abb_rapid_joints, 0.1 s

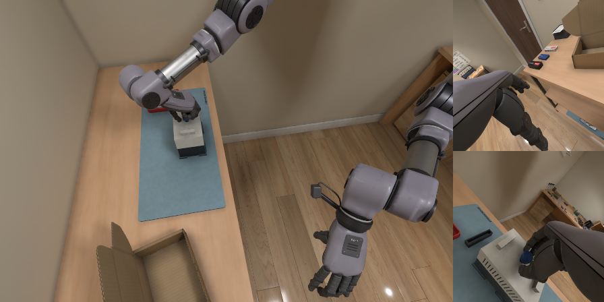R joints 48 13 25 18 -110 -167, 479 -393 151, 1 1 -100, -90 43 -1, 27, tips 15 26 125, 22 69 126, 5 68 125, -11 40 66, -27 38 60. L joints 17 -3 82 161 60 -149, 600 164 163, 10 -3 -99, -90 -43 -7, 96, tips 15 12 123, 26 -105 124, 5 -106 125, -16 -106 122, -40 -102 103. Torso joints 777. Base. Camera 782 39 749, -41 -33 -85, -63 77 0
T_ROB_R: MoveAbsJ [48.5,13.0,24.7,17.8,-109.7,-167.0], vmax, fine, tool0;
T_ROB_R: g_MoveTo 27.5;
T_ROB_R: Set_thumb [14.9,25.9,124.5];
T_ROB_R: Set_index [22.4,68.6,125.9];
T_ROB_R: Set_middle [5.0,68.1,125.5];
T_ROB_R: Set_ring [-11.3,39.9,66.1];
T_ROB_R: Set_little [-27.1,37.7,59.6];
T_ROB_L: MoveAbsJ [16.7,-3.3,81.7,160.8,60.0,-149.2], vmax, fine, tool0;
T_ROB_L: g_MoveTo 96.0;
T_ROB_L: Set_thumb [15.0,12.0,123.1];
T_ROB_L: Set_index [25.9,-105.4,124.4];
T_ROB_L: Set_middle [5.0,-106.2,125.3];
T_ROB_L: Set_ring [-16.1,-106.4,121.7];
T_ROB_L: Set_little [-39.7,-102.0,103.2];
Set_torso [776.8];
Set_base [0.0,0.0,0.0];

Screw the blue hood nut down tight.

T_ROB_R: MoveAbsJ [49.4,12.2,22.8,15.1,-109.6,-169.6], vmax, fine, tool0;
T_ROB_R: Set_thumb [15.0,25.5,124.5];
T_ROB_R: Set_index [22.1,68.3,125.9];
T_ROB_R: Set_middle [5.0,68.0,125.5];
T_ROB_R: Set_ring [-11.5,39.7,65.6];
T_ROB_R: Set_little [-27.1,37.7,59.7];
T_ROB_L: MoveAbsJ [16.7,-3.2,81.7,160.9,60.1,-149.3], vmax, fine, tool0;
